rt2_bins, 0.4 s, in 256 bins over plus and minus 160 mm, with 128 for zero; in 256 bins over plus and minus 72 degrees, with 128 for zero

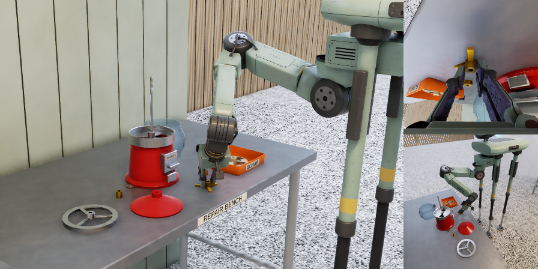R 536 174 31, 44 -37 -82, 64 77 0, 21. Base. Camera -368 1381 645, 58 -75 -30, -79 -62 2

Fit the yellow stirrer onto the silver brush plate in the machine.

0 129 128 146 128 128 129 255 128 128 128
